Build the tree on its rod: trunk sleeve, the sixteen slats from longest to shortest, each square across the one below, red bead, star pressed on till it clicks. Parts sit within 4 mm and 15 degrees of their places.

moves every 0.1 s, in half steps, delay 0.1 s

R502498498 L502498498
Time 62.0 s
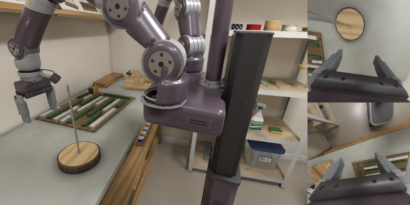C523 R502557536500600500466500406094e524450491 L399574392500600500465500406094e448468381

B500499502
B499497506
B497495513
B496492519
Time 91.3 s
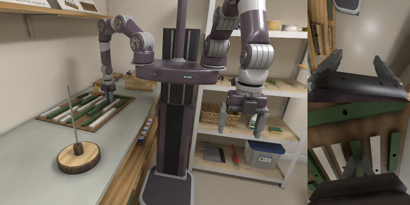C523 R421625549501600500595499469023e427498545 L567573368500600499598500479094e571468418

R503418440
R503426417
R504436405500498500500
R506440403
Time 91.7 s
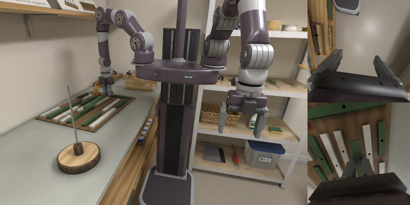C523 R421610539501600500595499469023e428483535 L567573368500600499598500479094e571468418

R506438401
R504438401496498498500
R504440405
R504440405
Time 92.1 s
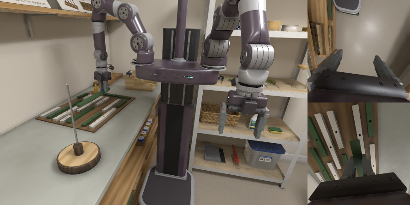C523 R421596519501600501596500470023e429470516 L567574368500600499598500479094e571468418

R504440403498498500500e521444418
R506442403e543448420
R504438403e566454428 Le500502502
R509430389494498499500
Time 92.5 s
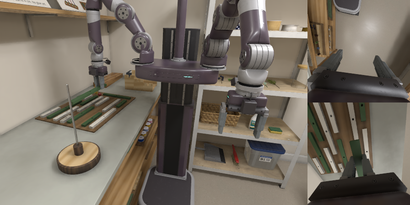C523 R421585502500600502596501471023e432458500 L567574367500600499598499479094e571468418

R510424381494496499500
R507434395
R502436403496498498500
R500436406
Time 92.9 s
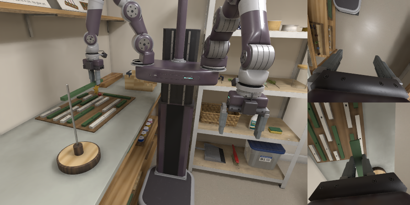C523 R422571480500600502596501473023e448449488 L567574367500600500598500479094e571468418

R500436408
R502436407498498498500
R504436405
R502438403498498498500
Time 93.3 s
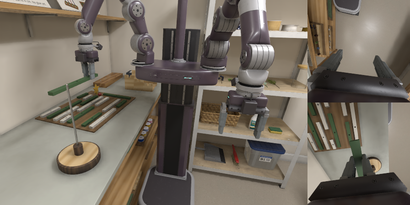C523 R422558461500600502597501474023e458445483 L567574368500600500598500479094e571468418

R502444403
R500452410
R501460416
R500468428498498500500
